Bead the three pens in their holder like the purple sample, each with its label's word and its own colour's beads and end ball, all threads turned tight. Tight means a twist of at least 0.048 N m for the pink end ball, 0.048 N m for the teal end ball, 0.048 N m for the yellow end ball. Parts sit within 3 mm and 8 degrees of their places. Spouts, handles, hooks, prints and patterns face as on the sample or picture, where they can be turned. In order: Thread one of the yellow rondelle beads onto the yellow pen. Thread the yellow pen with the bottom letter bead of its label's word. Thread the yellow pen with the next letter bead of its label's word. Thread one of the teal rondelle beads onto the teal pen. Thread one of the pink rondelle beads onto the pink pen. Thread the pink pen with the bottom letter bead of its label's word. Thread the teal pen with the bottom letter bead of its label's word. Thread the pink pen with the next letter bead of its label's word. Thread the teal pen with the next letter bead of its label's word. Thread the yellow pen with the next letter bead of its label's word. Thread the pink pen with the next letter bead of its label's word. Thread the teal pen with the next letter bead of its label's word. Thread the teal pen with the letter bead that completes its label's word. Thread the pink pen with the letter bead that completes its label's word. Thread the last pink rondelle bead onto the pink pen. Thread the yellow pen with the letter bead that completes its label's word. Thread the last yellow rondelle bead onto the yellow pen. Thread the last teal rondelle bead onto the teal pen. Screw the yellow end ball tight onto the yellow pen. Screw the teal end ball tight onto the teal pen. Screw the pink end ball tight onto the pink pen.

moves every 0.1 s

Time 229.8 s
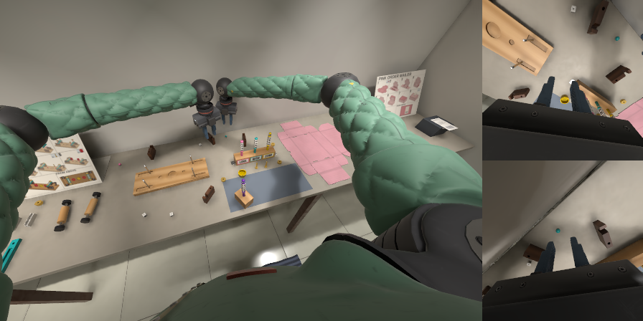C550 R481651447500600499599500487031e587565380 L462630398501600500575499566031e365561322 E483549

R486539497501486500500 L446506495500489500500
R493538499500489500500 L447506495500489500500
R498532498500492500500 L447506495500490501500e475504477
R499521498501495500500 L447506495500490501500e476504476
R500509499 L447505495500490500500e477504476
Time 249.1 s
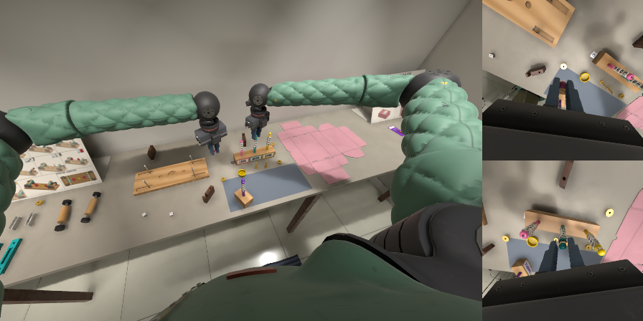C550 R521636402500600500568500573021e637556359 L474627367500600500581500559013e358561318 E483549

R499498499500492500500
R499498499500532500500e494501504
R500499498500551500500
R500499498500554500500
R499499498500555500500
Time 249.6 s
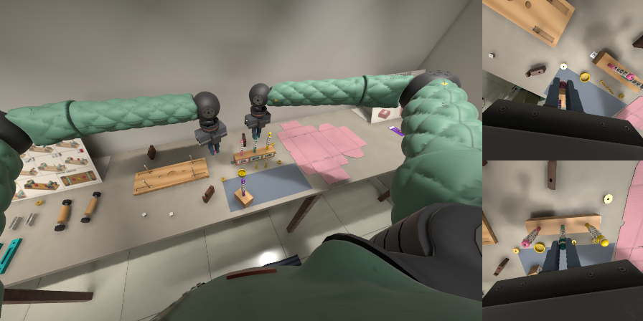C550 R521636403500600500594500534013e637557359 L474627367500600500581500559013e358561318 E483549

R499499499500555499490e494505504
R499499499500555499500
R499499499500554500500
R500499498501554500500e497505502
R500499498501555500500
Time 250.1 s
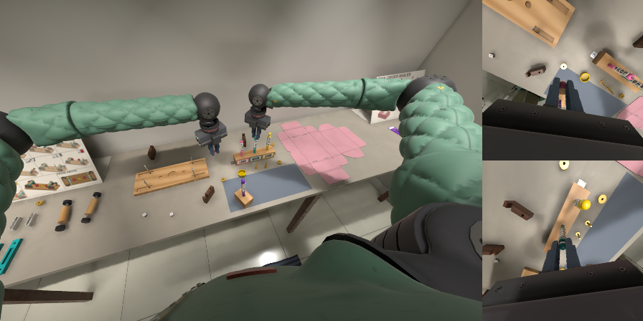C550 R521636403500600500576500435013e637559359 L474627367500600500581500559013e358561318 E483549

R500499499500554500500e496503503
R499499499500555500500
R499499499500555500500
R499499498500554500500
R500499498500555500500e495503503
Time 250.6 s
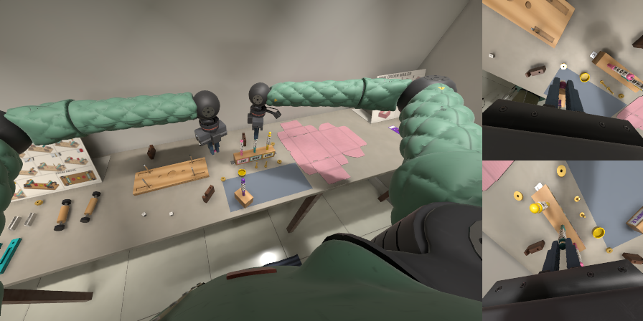C550 R521635403500600500484500401013e638560359 L474626367500600500581500559013e358561318 E483549

R500499499501555500500
R499499499501554500500
R499499498500554500500
R499499499500555500500e495506503
R499499499500555500500
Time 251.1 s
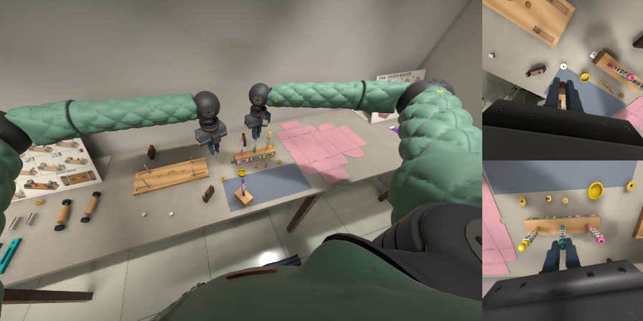C550 R521635403500600500407500464013e638562358 L474626367500600500581500559013e358561318 E483549

R499499499500554500500e495505503
R500499498500555500500
R499499498500555500500e495505503
R499499499500555500500
R499499499500554500500
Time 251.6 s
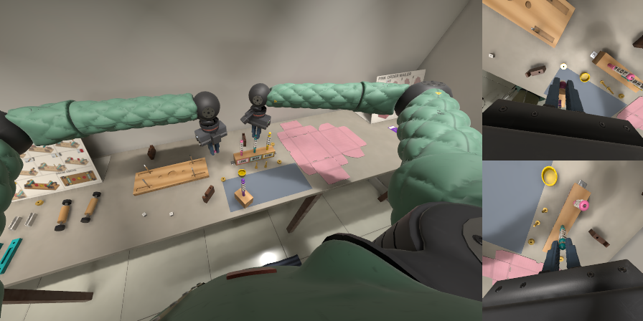C550 R521636403500600500422500563013e638564358 L474626367500600500581500559013e358561318 E483549

R500499499500554500500e497504502
R500499499501553500500
R499499499501550500500
R499499498500532500500
R499499499500511500500
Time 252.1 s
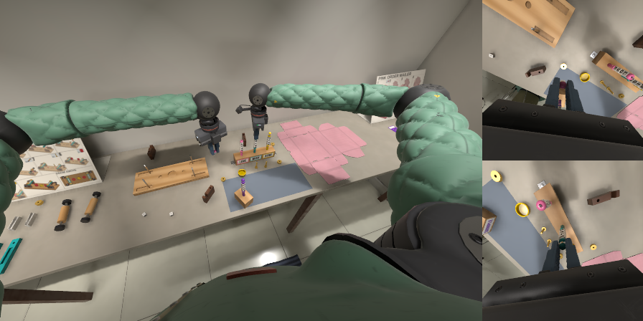C550 R521635403500600500499500600013e638565358 L474626367500600500581500559013e358561318 E483549

R499499499500502500500
hold
R500499498500496500510
R500499498500477500508
R500499499500456500500e495496504
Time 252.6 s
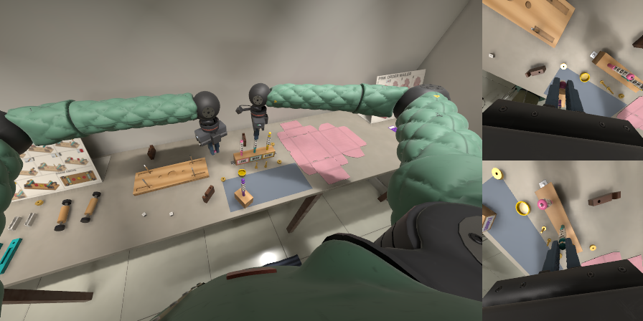C550 R521635403500600500486500599018e638565358 L474626367500600500581500559013e358561318 E483549

R499498499500447500500
R499497499501445500500
R499498498500446500500
R499498499500446500500e495497504
R499498499500445500500
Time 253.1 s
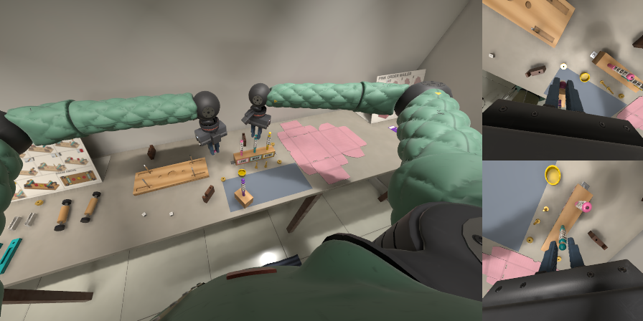C550 R521635403500600500408500539021e638563358 L474626367500600500581500559013e358561318 E483549

R499498499500446500500
R500499498500445500500e496498503
R500498499500445500500
R499498499500446500500
R499499498500446500500
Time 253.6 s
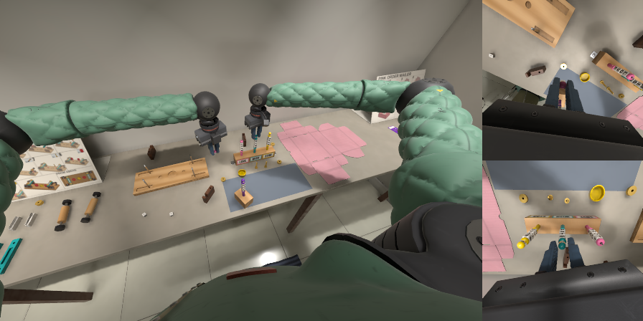C550 R521636403500600500419500441021e638561359 L474627367500600500581500559013e358561318 E483549

R500498499500446500500e496499503
R500498499500446500500
R499498498500446500500e494499504
R499499498500446500500
R499498499500445500500e495497504
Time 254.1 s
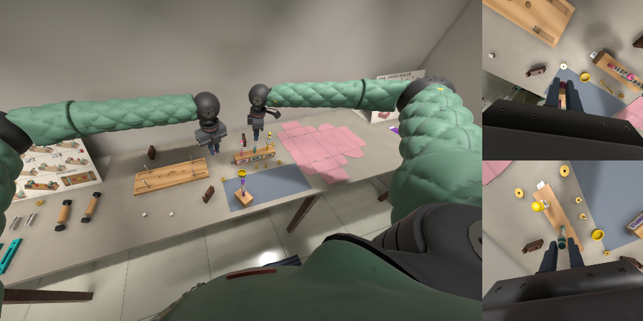C550 R521636402500600500511500401021e637560359 L474627367500600500581500559013e358561318 E483549

R500498499500446500500
R499497499500445500500
R500498499500446500500
R500499499500444500500e494498504
R500499498500445500500
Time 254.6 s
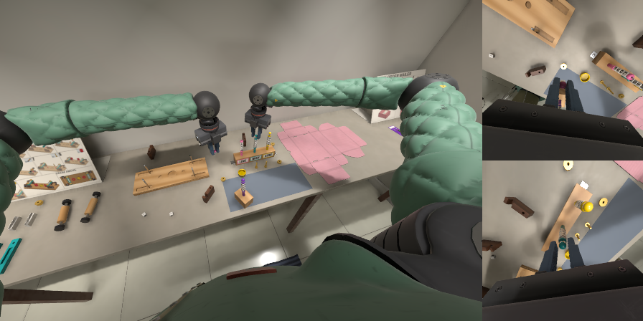C550 R521636403500600500591500459021e637558359 L474626367500600500581500559013e358561318 E483549

R499498498500446500500
R499498499500445500500e494500504
R499498499500446500500
R499498499500446500500
R500499499500446499500e495500504
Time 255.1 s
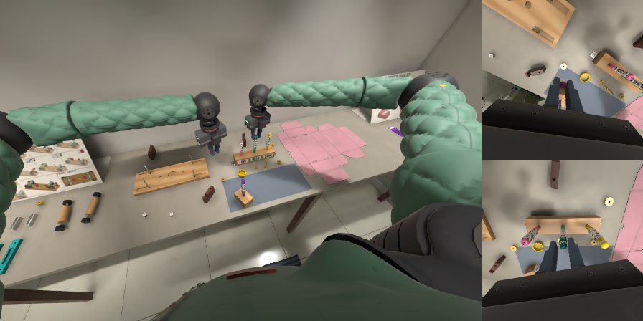C550 R521636403500600500582500557021e637558359 L474627367500600500581500559013e358561318 E483549

R500498499501453500488
R499498498500491500500
R499498498500532500500e494501504
R499499499500551500500
R499499499500555500500
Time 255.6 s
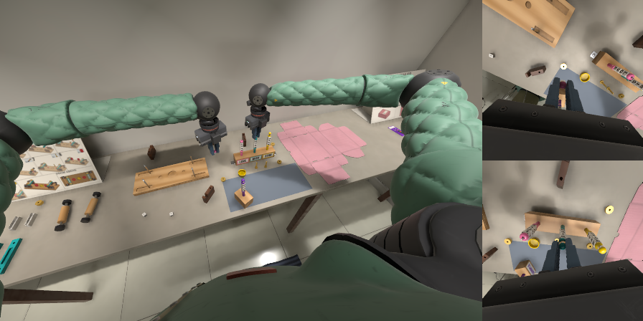C550 R521636403500600500585500553013e637556359 L474626367500600500581500559013e358561318 E483549

R500499499500555500500
R500499498500555500500e495504503
R499499498500556500490
R499499499501554500500
R500499499500554500500e495505503
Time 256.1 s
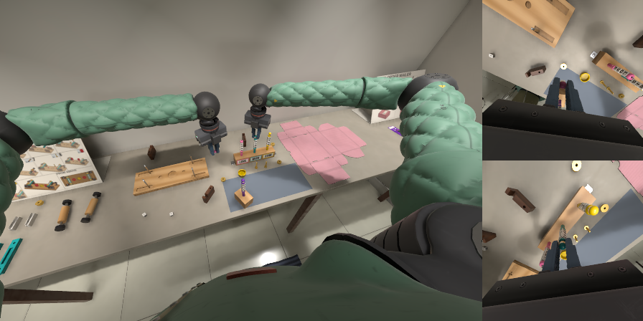C550 R521636403500600500588500453013e637559359 L474627367500600500581500559013e358561318 E483549

R500499499500554500500
R499499499500555500500
R499499498500554500500e495505503
R499499498501555500500
R499499499501555500500
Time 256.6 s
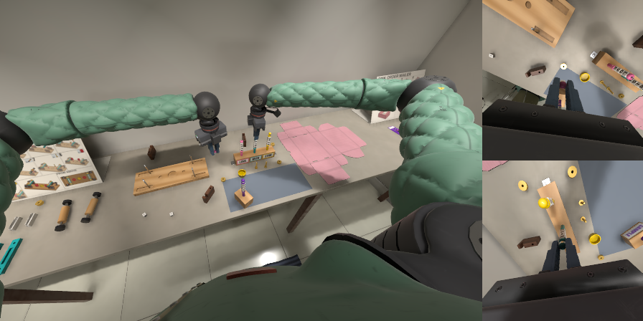C550 R521636403500600500504500400013e638560359 L474627367500600500581500559013e358561318 E483549

R499499499500554500500e496504503
R500499499500555500500
R499499498500555500500
R499499498500555500500e495505503
R500499499500554500500
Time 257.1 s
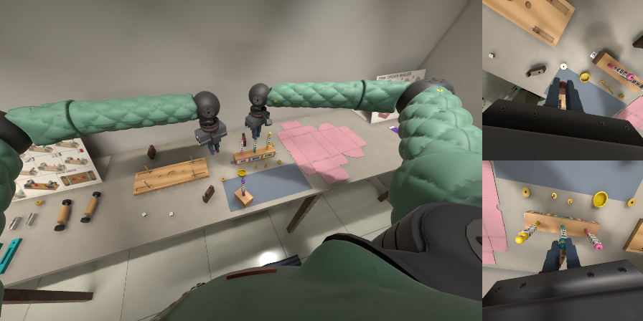C550 R521636403500600500416500445013e638561358 L474626367500600500581500559013e358561318 E483549

R500499499500555500500
R499499499500556500500e495506503
R499499499500554500500
R499499498500554500500
R499499498500555500500e497505502
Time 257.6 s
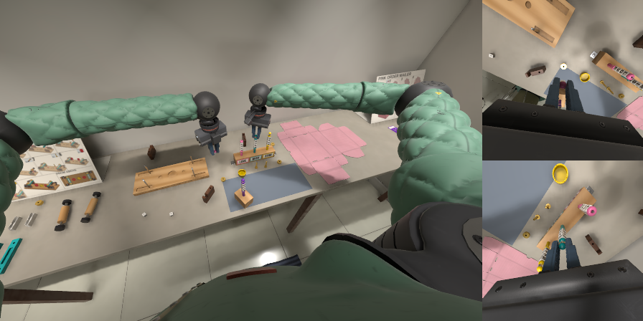C550 R521636403500600500410500544013e638564358 L474626367500600500581500559013e358561318 E483549

R499499499500556500500
R499499499500555500500
R499499499500554500500e495505503
R500499499500551500500
R500499499500532500500
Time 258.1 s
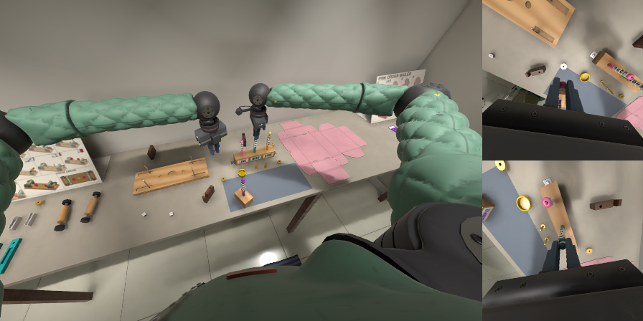C550 R521636403500600500491500600013e638565358 L474626367500600500581500559013e358561318 E483549

hold
hold
R499499498
R499499498501496499510
R499499499501477499508
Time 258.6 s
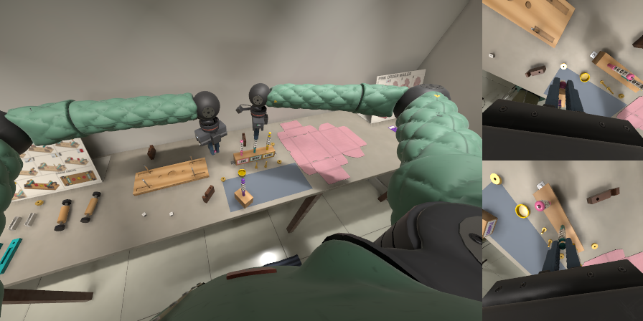C550 R521636403500600500498500600013e638565358 L474626367500600500581500559013e358561318 E483549

R499499499500456500500e495497504
R499498499500447500500
R499497499500445500500
R499498498500445500500
R499498498500445500500e494499504
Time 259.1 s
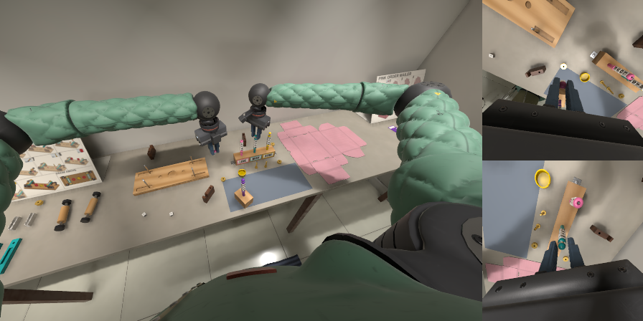C550 R521636403500600500418500557021e638564358 L474626367500600500581500559013e358561318 E483549

R500498499500446500500
R499498499500445500500e495496504
R499499498500446500500
R499498498500446500500
R500498499500445500500
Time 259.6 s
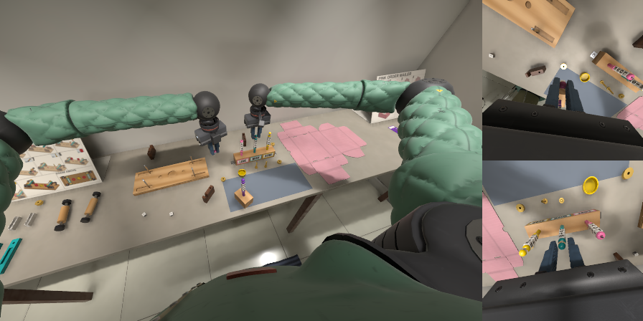C550 R520636402500600500409500459021e638561359 L474626367500600500581500559013e358561318 E483549

R500498499500445500500e494498504
R500498499500446500500
R499498499500446500500
R499499498500445500500e494500504
R499499498500446500500
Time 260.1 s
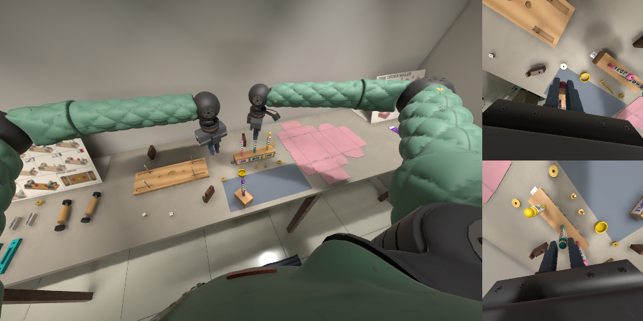C550 R520636403500600500489500401021e637560359 L474627367500600500581500559013e358561318 E483549

R500498499500445500500
R500498499500445500500e494499504
R499498499500445500500
R499498499500445500500e495496504
R500499498500445500500
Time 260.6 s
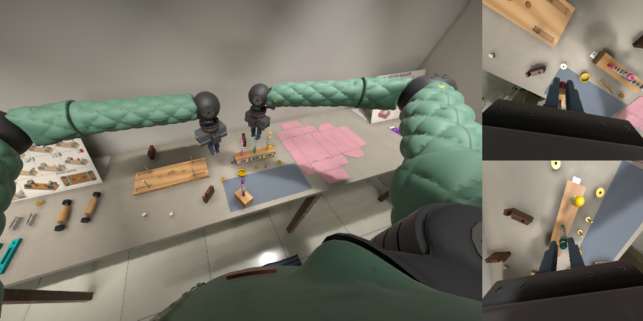C550 R520636403500600500581500441021e637558359 L474627367500600500581500559013e358561318 E483549

R499498499500446500500
R499498499500446500500
R500498499500445500500e494499504
R500498498500446499500
R499498498501453500488
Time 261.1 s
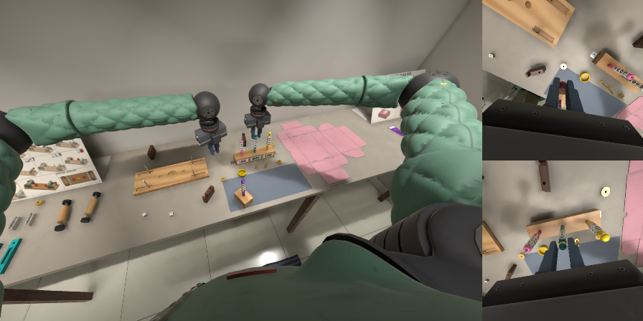C550 R521636403500600500592500539021e637557359 L474626367500600500581500559013e358561318 E483549

R499499498500491500500e496502503
R500499499500532500500
R499499499500552500494
R500499499500556500500e495504503
R500499499500556500500
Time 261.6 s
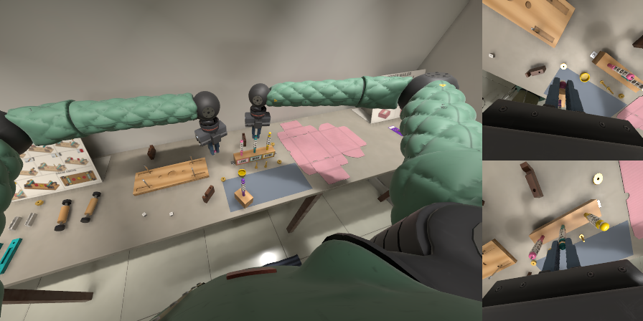C550 R521636403500600500600500493013e637558359 L474627367500600500581500559013e358561318 E483549

R499499499501555500500
R499499498500555500500e496504503
R499499498500554500500
R500499499500555500500
R499499499500555500500
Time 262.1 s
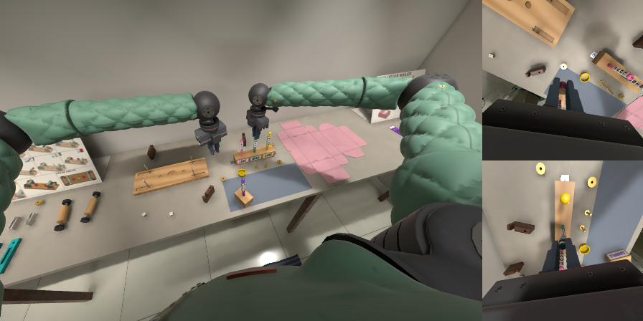C550 R521636403500600500545500411013e637559359 L474626367500600500581500559013e358561318 E483549

R499499498500555500500e495505503
R499498498500555500500
R499499498500556500500
R499499498500554500500e496503503
R499499498500554500500
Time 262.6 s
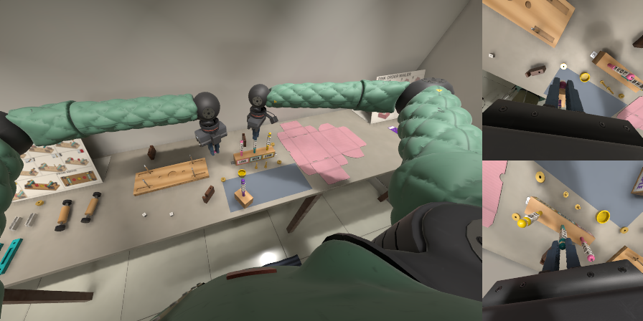C550 R520636403500600500445500416013e637561359 L474627367500600500581500559013e358561318 E483549

R499498499500554500500
R500498499500554500500
R500499498501554500500e497504502
R499499498501554500500
R499498499500554500500
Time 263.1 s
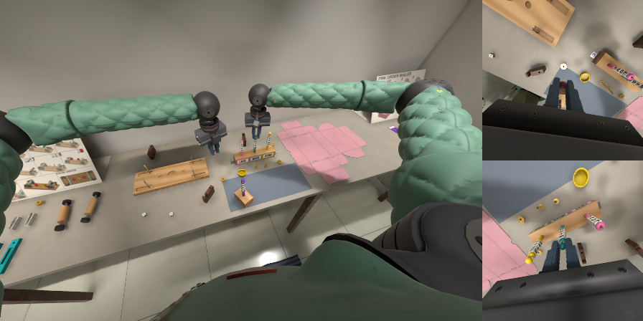C550 R521636402501600500400500504013e638562358 L474626367500600500581500559013e358561318 E483549

R499499499500555500500e495506503
R499499499500555500500
R499498499501556500500
R499498499501556500500e495505503
R499499499500554501500
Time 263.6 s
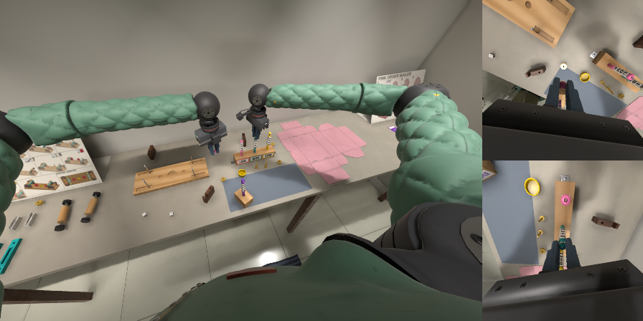C550 R520636403501600500454500589013e637564358 L474626367500600500581500559013e358561318 E483549

R499499499500551501500
R500499498501532500500
hold
R499498499500501500500
hold
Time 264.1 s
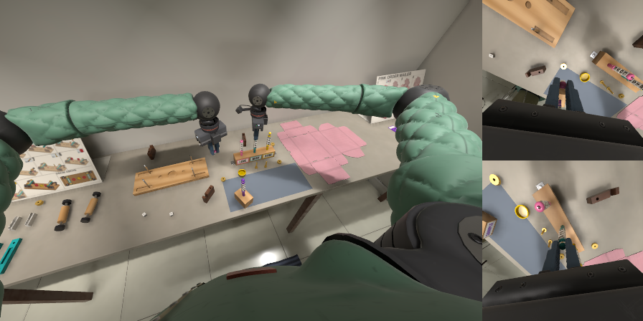C550 R520636403500600500501500600013e638566358 L474626367500600500581500559013e358561318 E483549

R499499499500500500510
R500499498500486500508e496498503
R500498498500463500500
R499497499500449500500
R499499499500445500500e495498504
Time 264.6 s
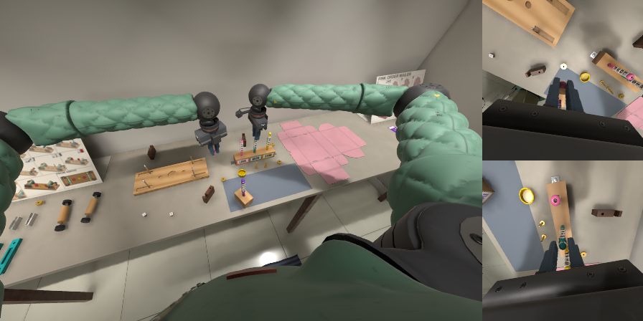C550 R520636402500600500455500589021e638565358 L474627367500600500581500559013e358561318 E483549

R500499500500446500500
R500498500500445500500
R499498499500446500500
R499498498500445500500e495497504
R499498498500445500500
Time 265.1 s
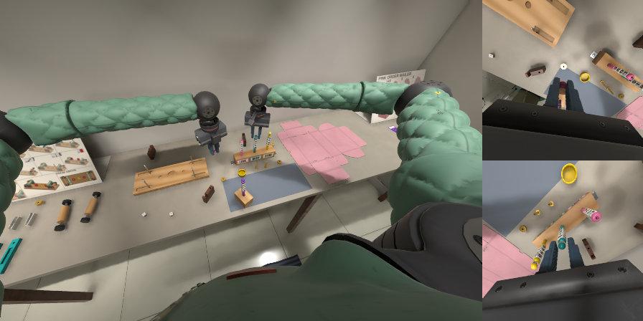C550 R521636403500600500400500507021e637562358 L474626367500600500581500559013e358561318 E483549

R500498499500446500500
R500498499500445500500e496499503
R500498499500446500500
R499498498500445500500
R499499498500445500500e496500503
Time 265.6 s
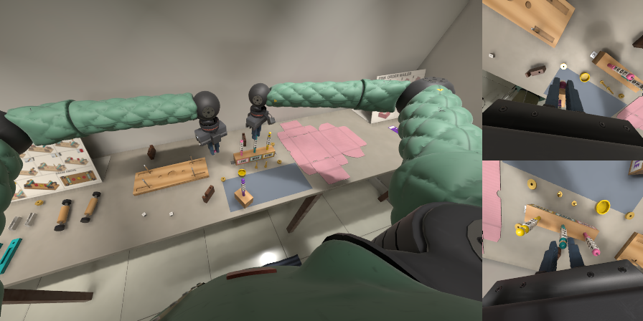C550 R521636403500600500444500417021e637561359 L474626367500600500581500559013e358561318 E483549

R499498499500446500500
R499498499500445500500e494499504
R500499498500445500500
R500498499500446500500e494499504
R499498499500445500500
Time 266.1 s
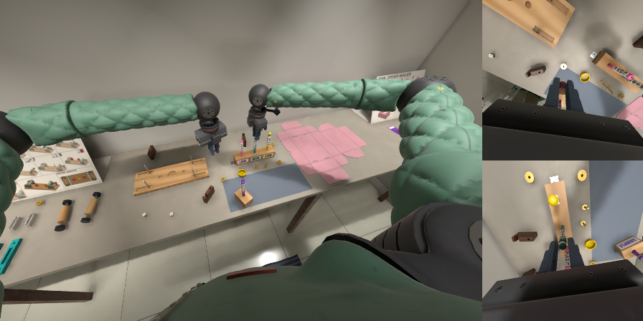C550 R521636403500600500543500410021e637559359 L474627367500600500581500559013e358561318 E483549

R499498499500445500500e494499504
R500499498500445500500
R500498499500446500500
R500499499500446500500e494499504
R499498499500446500500
